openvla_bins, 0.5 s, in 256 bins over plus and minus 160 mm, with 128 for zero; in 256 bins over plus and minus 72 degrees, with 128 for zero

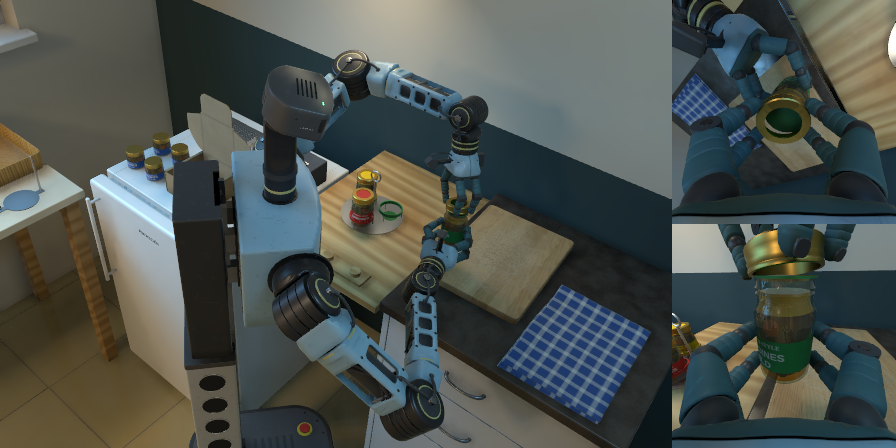R 280 19 1551, 44 -56 70, 90 32 -31, 49, tips 20 -32 130, 19 34 131, -19 33 131, -19 -32 131. L 287 -49 1501, 0 87 49, -25 -48 84, 42, tips 19 28 130, 19 -30 131, -19 -30 131, -19 29 131. Base. Camera 1158, 5 -77 -64

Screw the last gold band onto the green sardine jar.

128 128 128 128 128 128 78 128 128 128 128 128 128 128 128 128 128 128 128 127 133 132 144 126 132 63 128 128 128 128 128 128 128 128 128 128 128 128 128 128 128
